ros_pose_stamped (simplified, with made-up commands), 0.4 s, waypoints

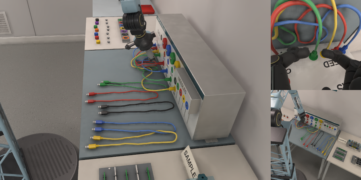R 759 -107 912, 52 13 -84, 27 91 31, 27, tips 0 -27 158, 30 124 157, 0 23 160, -30 124 157. Camera 35 -1026 1566, 44 65 -62, 84 -54 3
pose: {position: {x: 0.7586, y: -0.1068, z: 0.9118}, orientation: {x: 0.176, y: 0.943, z: 0.116, w: 0.256}}
gripper: {position: 0.0269}
thumb: {thumb_x: 0.0000, thumb_y: -0.0269, thumb_z: 0.1582}
index: {index_x: 0.0303, index_y: 0.1245, index_z: 0.1571}
middle: {middle_x: 0.0000, middle_y: 0.0233, middle_z: 0.1600}
ring: {ring_x: -0.0303, ring_y: 0.1243, ring_z: 0.1571}

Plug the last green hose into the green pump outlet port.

pose: {position: {x: 0.6611, y: -0.0754, z: 0.9480}, orientation: {x: 0.195, y: 0.941, z: 0.118, w: 0.249}}
gripper: {position: 0.0261}
thumb: {thumb_x: 0.0000, thumb_y: -0.0263, thumb_z: 0.1588}
index: {index_x: 0.0303, index_y: 0.1248, index_z: 0.1568}
middle: {middle_x: 0.0000, middle_y: 0.0239, middle_z: 0.1601}
